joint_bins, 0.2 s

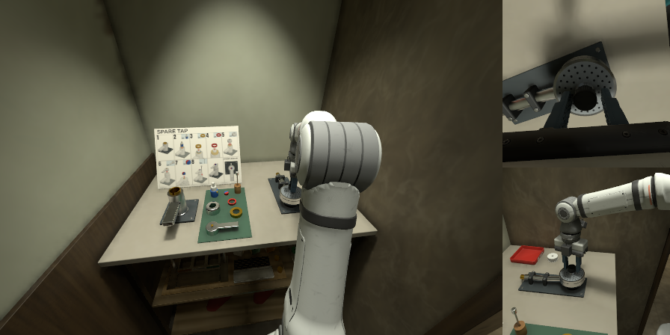R joints 29 14 95 1 72 -91, 494 -239 953, -1 1 -100, -88 47 1, 41. Torso joints 312. Base. Camera 9 119 1369, 82 -29 -49, -34 -94 0

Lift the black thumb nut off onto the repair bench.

128 128 128 128 128 213 96 128 128 128 128
